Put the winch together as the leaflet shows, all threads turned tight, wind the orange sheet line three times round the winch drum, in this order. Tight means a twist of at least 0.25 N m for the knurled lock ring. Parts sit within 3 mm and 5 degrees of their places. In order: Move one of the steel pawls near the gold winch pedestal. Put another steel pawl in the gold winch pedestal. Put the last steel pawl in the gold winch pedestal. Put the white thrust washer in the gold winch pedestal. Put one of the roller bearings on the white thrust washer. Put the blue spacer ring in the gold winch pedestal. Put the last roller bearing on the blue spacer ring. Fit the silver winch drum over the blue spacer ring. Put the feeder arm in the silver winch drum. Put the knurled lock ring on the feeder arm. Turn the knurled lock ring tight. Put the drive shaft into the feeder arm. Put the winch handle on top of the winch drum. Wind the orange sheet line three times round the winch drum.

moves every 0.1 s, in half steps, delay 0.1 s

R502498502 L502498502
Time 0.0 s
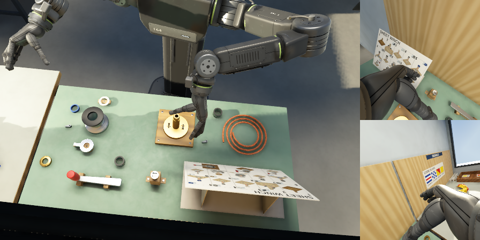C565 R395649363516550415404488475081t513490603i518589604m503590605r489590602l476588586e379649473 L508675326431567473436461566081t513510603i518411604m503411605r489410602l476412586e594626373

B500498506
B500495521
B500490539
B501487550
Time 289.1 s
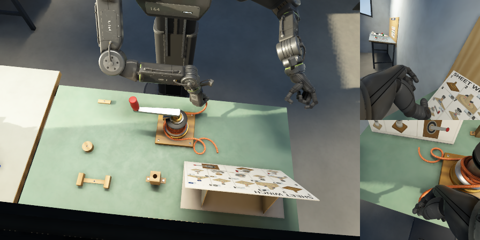C565 R541745389557568545482564425000t512543602i519535603m505540604r492536547l482535543e445688396 L610685347471557424407500536026t513487590i514434591m506463562r491466555l481466549e615674462

R496500502
hold
Rt505524485
Rt503518490i498495498m498485489
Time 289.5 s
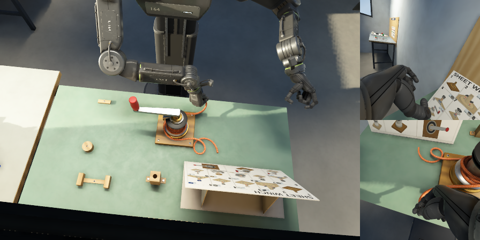C565 R540746389557568545482564425000t512543602i519536603m505540604r492536547l482535543e445688396 L610685347471557424407500536026t513487590i514434591m506463562r491466555l481466549e615674462

Rt502499500i502512504m499488485r500500501
Rt500476505i500536505m499489471l500500501
Rt497450502i495548501m499493462r500499504l500499502
Rt498453505i495541500m500494464r500499505l501498505
Rt501469499i494532496m501499479r500499504l501498506
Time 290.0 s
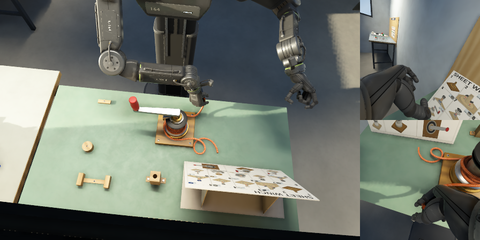C565 R540746389557568545482564425036t510506607i517575608m504534570r492535551l482534545e445688396 L610685347471557424407500536026t513487590i514434591m506463562r491466555l481466549e615674462

Rt502483497i496515496
Rm501501496r500500502l500500502
Ri499503499l500500501
hold
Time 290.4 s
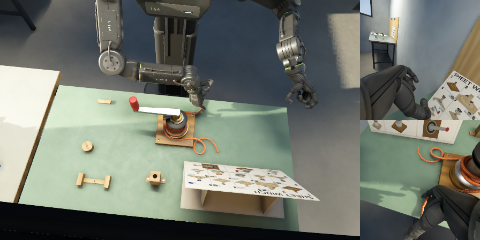C565 R540745389557568545482564425060t513490603i513589604m505536563r492535554l482533549e445688396 L610685347471557424407500536026t513487590i514434591m506463562r491466555l481466549e615674462

R498498502r500499501
R494488498
R490474494
R484456490r500500501
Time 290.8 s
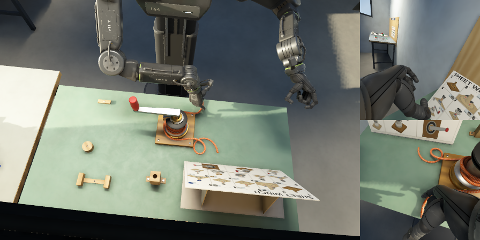C565 R540744389557568545482564425061t512489603i513589604m505537562r492534555l482533550e444688396 L610685347471557424407500536026t513487590i514434591m506463562r491466555l481466549e615674462

R480438486r500500501
R486422484
R498408486e495454460
R514398488e511424440
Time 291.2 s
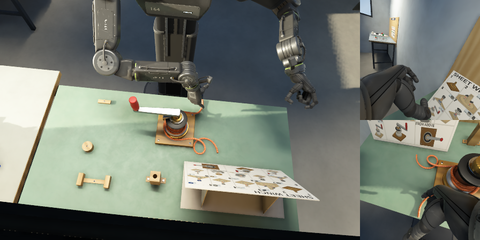C565 R538733386558568545482564425061t512489603i513589604m505537562r492534555l482533550e441683392 L609685347471557424407500536026t513487590i514434591m506463562r491466555l481466549e615674462

R526394492e527398425
R530396493e533392431
R530402495e533400443
R524422498e527418459
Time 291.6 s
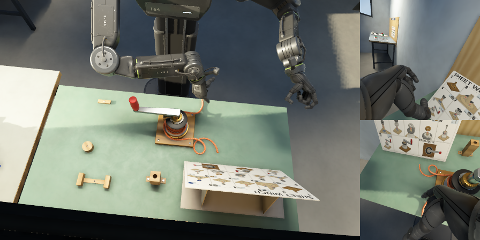C565 R542716384558568545482564425061t512489603i513589604m505537562r492534555l482533550e445667381 L610685347471557424407500536026t513487590i514434591m506463562r491466555l481466549e615674462

R516444500e522440474
R510466500e514464486
R504480500
hold
